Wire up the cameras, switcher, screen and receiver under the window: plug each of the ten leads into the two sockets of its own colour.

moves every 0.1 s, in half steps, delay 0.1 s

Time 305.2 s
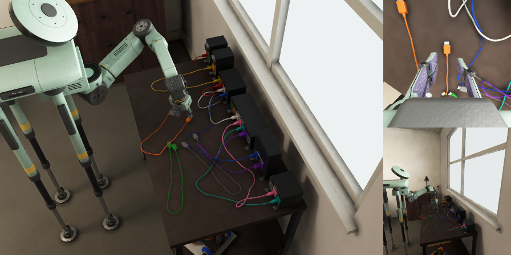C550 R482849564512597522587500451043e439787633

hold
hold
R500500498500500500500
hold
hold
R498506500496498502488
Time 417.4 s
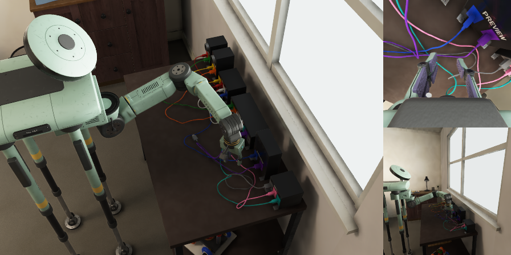C550 R530846497509599509587497450044e480796569

R435506575510438502500
R433508577510434502500
R433506579510434504500
R435506581510436504500
R435506581508440506500
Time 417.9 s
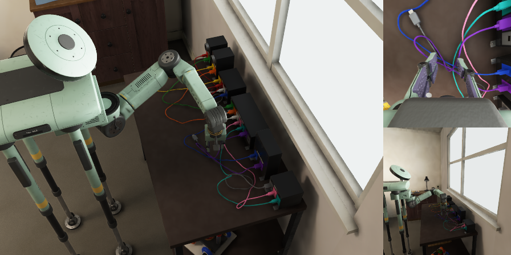C550 R512848517500598520600498507044e468790583

R435506579506450506500
R439506572504464504500
R452504554504480502500
R469502533
R485500515
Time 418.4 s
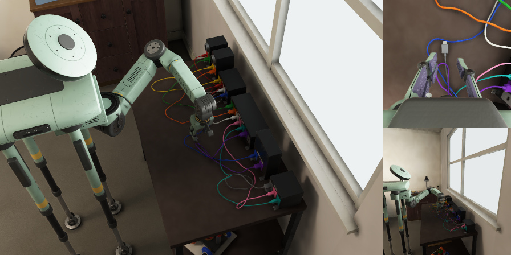C550 R496850535490597523590499544044e453787597

hold
hold
hold
hold
R500508500496500498487
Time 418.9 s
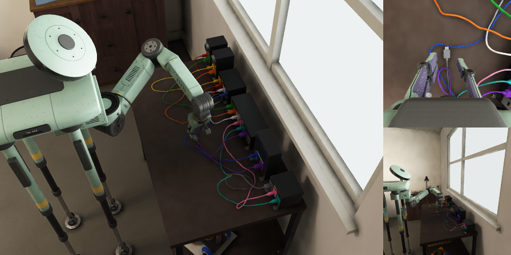C550 R494850537489597523590499544044e451787598

R500516502490498496500
R500532504484498493500
R500544502480498491500
R498550502
R500544500
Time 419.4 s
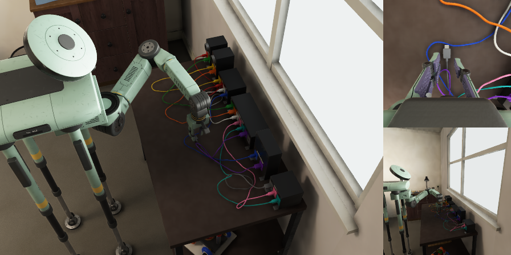C550 R494857538494599511589500546031e446794604

R500534498
R500520500
hold
R500502500
R500500500498500500469
